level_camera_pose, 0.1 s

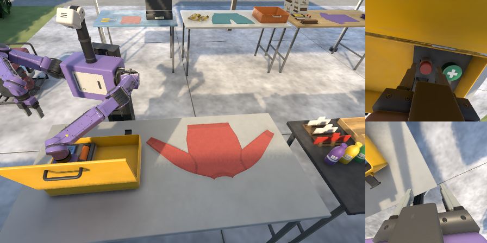R -828 807 857, 0 100 0, -98 0 18, 70. L -512 893 533, 1 100 0, -99 0 -10, 48. Base. Camera 999, 2 70 71, 100 -3 0
R293702464500600500402500518070 L372723383501600500401500490048 B500500500

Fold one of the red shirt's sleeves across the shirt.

L372713387501600500401501490048
